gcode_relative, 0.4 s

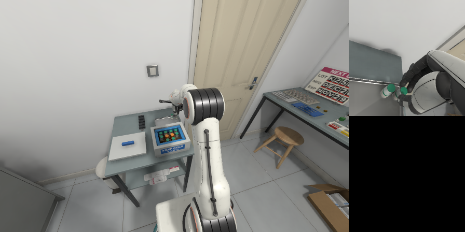R 771 -84 66, 3 -1 -100, 91 -42 3, 16, tips 21 47 177, 33 86 178, 9 81 178, -14 57 94, -30 56 85. Base. Camera 24 134 710, 73 -20 -65, -26 -97 0

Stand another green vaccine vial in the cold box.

G91 G1 X-0.7 Y-0.4 Z17.3 A0.2 B0.0 C-0.5 S0.0
M100 (thumb) -0.2 6.2 -1.8
M100 (index) -0.4 -3.0 -0.9
M100 (middle) 0.0 0.3 -1.0
M100 (ring) 0.1 0.0 -4.3
M100 (little) 0.5 -0.2 -3.3
